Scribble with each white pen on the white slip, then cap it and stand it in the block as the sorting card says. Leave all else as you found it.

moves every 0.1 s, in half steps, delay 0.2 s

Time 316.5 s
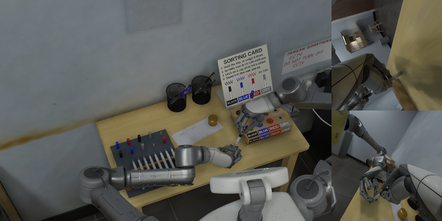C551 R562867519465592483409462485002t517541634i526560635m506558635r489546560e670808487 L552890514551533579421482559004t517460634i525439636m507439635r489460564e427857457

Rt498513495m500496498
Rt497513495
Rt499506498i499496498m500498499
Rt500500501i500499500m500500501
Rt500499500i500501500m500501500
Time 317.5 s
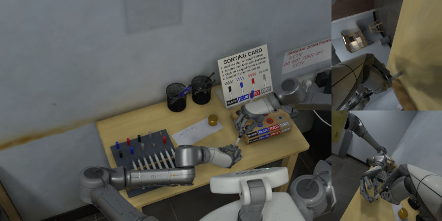C551 R561868519465592483409462485005t517539634i526562635m507559635r489546560e670808488 L552890514551533579421482559004t517460634i525439636m507439635r489460564e427857457

Ri499505500m500507500r500499506
Rt500499500i500502500m500503500r500499506
R502492499i500499500r500499506
R506482500501502497500m500499500
R510474503502502495500r500499503
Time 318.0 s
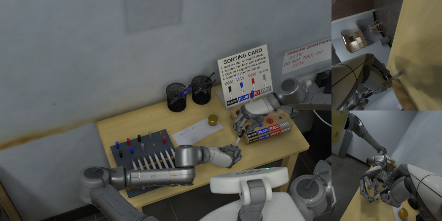C551 R561868519465592483409462485018t516534634i525568635m507568635r489545566e670808488 L552890514551533579421482559004t517460634i525439636m507439635r489460564e427857457

R512472502
R513482506503500497500r500500501
R517496510
R515504509
R509508505
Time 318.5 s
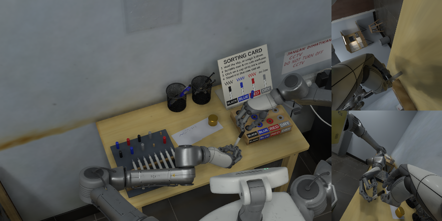C551 R564863520467593485407465486017t516534634i525567635m507567635r489544571e671806485 L552890514551533579421482559004t517460634i525439636m507439635r489460564e427857457

R500512500
R490516496
R484516493
R484518491i501503501
R486518493i501507502
